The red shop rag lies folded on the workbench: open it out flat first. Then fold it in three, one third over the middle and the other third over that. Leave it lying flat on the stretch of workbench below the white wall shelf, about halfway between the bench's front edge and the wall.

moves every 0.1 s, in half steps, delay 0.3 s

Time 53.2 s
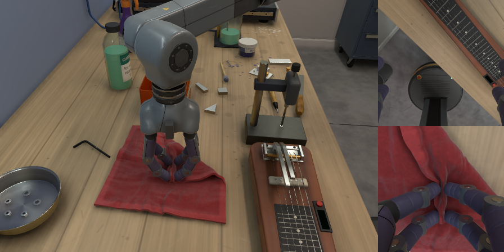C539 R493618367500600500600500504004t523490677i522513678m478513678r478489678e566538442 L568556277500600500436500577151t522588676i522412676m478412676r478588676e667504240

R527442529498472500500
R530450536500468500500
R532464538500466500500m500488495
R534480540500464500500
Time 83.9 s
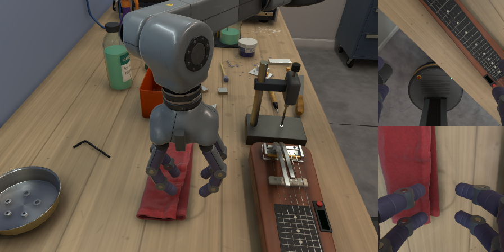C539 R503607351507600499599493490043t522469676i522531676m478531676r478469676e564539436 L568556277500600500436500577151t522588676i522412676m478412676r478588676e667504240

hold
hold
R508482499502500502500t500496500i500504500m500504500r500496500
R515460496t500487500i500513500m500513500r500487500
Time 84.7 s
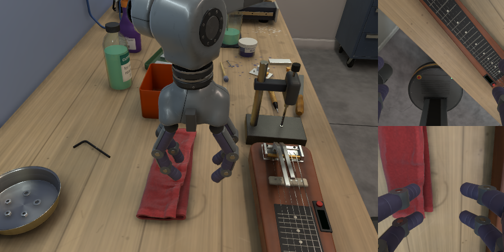C539 R506599352506600500599494490060t522460676i522539676m478539676r478461676e564537438 L568556277500600500436500577151t522588676i522412676m478412676r478588676e667504240

R525438491
R517458494500500500500
R508480497500500500500
hold
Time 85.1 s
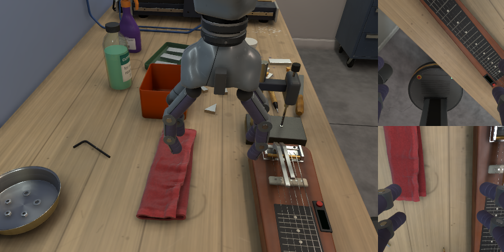C539 R514580349500600500600500491109t522436676i522564676m478564676r478436676e564532441 L568556277500600500436500577151t522588676i522412676m478412676r478588676e667504240

hold
hold
hold
hold
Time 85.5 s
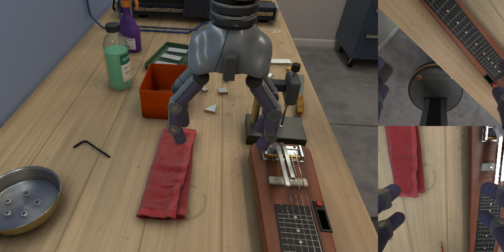C539 R515578349500600500600500491109t522436676i522564676m478564676r478436676e564532441 L568556277500600500436500577151t522588676i522412676m478412676r478588676e667504240

hold
hold
hold
hold
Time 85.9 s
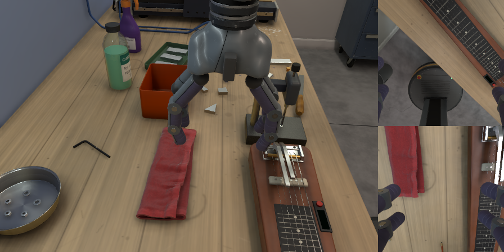C539 R515578349500600500600500491109t522436676i522564676m478564676r478435676e564532440 L568556277500600500436500577151t522588676i522412676m478412676r478588676e667504240

hold
hold
hold
hold
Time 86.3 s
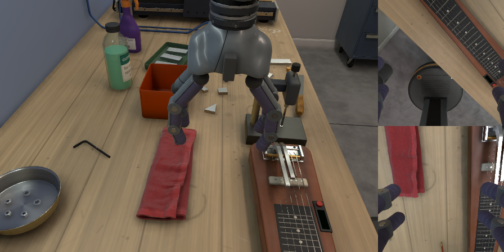C539 R515578349500600500600500491109t522436676i522564676m478564676r478435676e564532440 L568556277500600500436500577151t522588676i522412676m478412676r478588676e667504240

done
